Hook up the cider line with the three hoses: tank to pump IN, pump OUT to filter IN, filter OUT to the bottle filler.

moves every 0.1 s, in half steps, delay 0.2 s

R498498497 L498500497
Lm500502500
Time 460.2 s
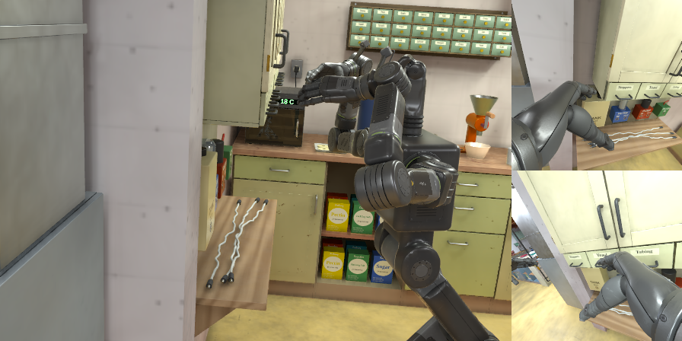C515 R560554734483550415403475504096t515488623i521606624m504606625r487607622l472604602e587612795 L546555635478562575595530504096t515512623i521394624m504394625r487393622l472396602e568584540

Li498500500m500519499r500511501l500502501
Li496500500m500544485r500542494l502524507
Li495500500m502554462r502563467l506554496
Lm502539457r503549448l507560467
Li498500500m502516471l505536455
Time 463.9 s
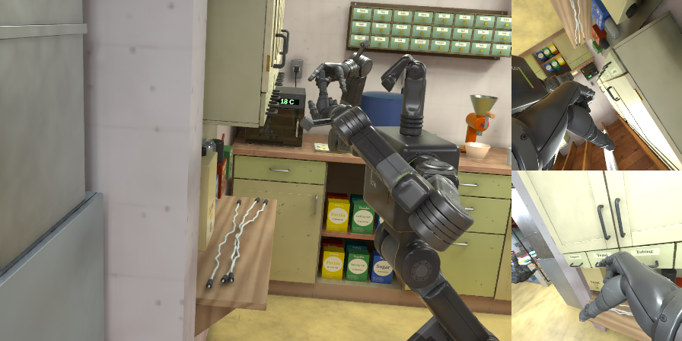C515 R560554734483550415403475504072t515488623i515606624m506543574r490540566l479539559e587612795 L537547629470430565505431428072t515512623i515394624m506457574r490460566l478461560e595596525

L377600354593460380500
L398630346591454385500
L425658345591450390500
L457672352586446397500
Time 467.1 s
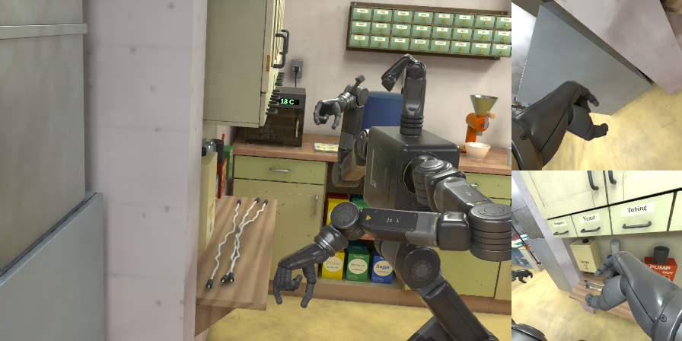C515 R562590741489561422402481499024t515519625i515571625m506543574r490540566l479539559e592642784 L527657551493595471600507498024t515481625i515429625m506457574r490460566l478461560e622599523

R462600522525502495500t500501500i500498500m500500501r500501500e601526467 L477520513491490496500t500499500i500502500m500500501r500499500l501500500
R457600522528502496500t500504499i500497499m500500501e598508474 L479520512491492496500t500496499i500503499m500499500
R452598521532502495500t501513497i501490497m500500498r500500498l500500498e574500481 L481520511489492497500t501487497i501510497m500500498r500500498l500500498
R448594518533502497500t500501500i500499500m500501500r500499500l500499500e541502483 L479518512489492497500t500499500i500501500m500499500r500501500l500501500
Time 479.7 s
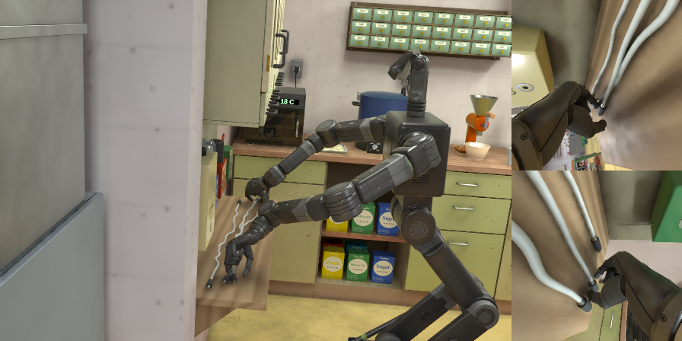C515 R511699866518573565404500527016t515525624i515568625m506544574r490540566l479539559e584618860 L496696669504573432600501506016t515475624i515431625m506456575r490460566l479461560e569628650

L506514499
L506514499
Li501505500
hold
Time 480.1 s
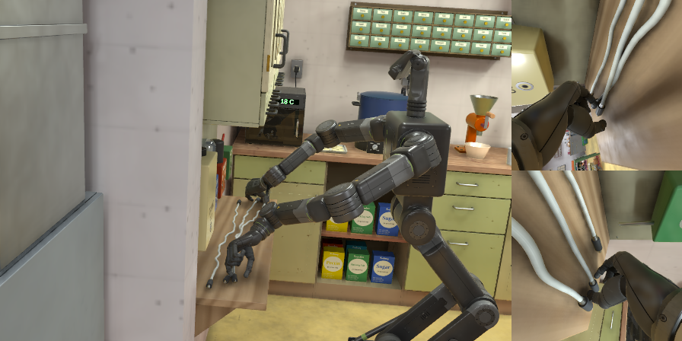C515 R511699866518573565404500527016t515525624i515568625m506544574r490540566l479539559e584619859 L497697669503573432600502506017t515475624i514429625m506456575r490460566l479461560e569629650

Li501506500
hold
Rt501500500 L507512496i501507499
Li502507499
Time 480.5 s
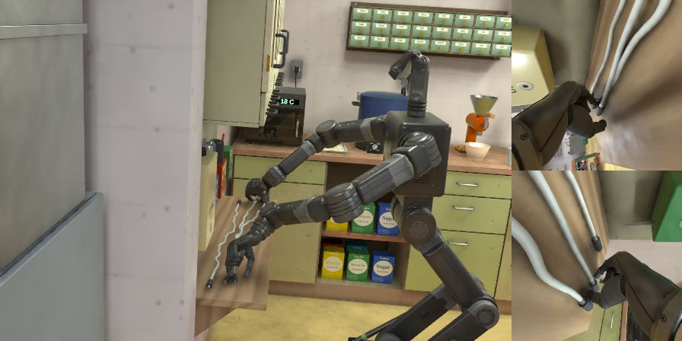C515 R511699866518573565404500527016t515525624i515568625m506544574r490540566l479539559e584619859 L497697669503573432600502506017t515475624i514429626m506457574r490460566l479461560e569629650

Li501502499
Ri499500500 Li500499500
hold
Li500498500
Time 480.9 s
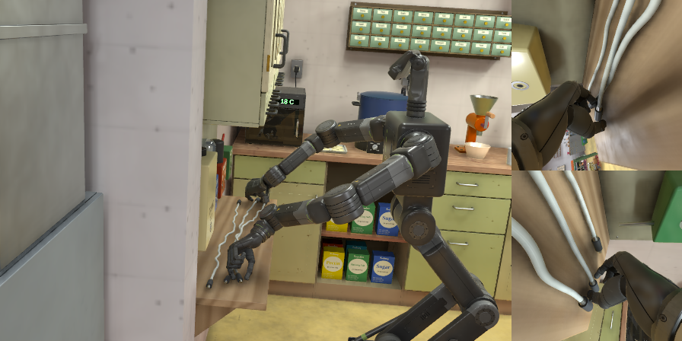C515 R511699866518573566404500527016t515525624i515568625m506544574r490540566l479539559e584619859 L498699669504573432600501506014t514475624i516435625m506457574r490460566l479461560e569629650

Ri501500500
Li499498500
hold
hold
